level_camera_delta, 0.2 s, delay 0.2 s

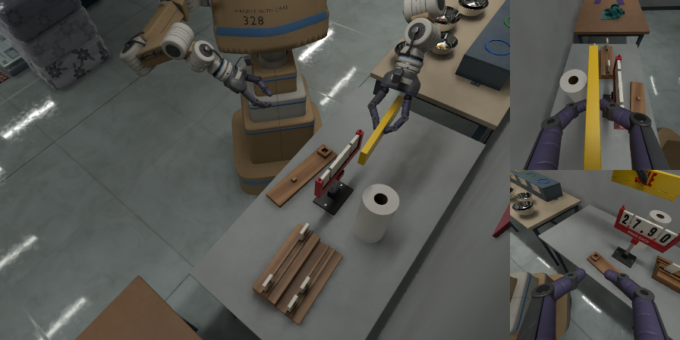R -39 774 773, 75 65 -10, -9 -5 -99, 27, tips 0 -22 146, 0 22 147. L 260 733 598, -38 71 -59, -83 2 56, 10, tips 0 12 145, 0 -15 146. Base. Camera 1706, -8 83 55, 99 10 0

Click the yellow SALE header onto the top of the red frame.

R500500500i500500500 L407496500499506499490t500470481i500545467 B500500500
